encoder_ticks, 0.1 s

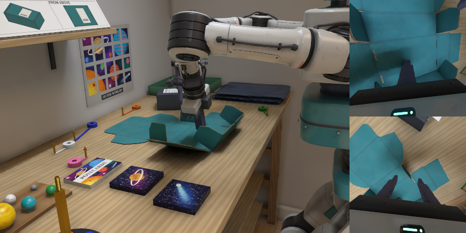R joints 95 23 -91 73 -84 93 -85, 542 -124 906, -3 3 -100, -72 -70 0, 71. L joints 101 26 -116 100 -74 48 -116, 442 14 815, 0 -36 -93, -2 -93 36, 0. Torso joints 297. Base. Camera 65 984 1216, 42 -85 -31, -90 -43 -4
3130,2313,1018,2875,1097,3104,1084,71,3194,2348,731,3189,1203,2600,733,0,297,0,0,2048

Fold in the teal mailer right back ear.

3133,2299,1010,2846,1106,3122,1231,111,3178,2339,720,3176,1194,2595,730,0,296,0,0,2048
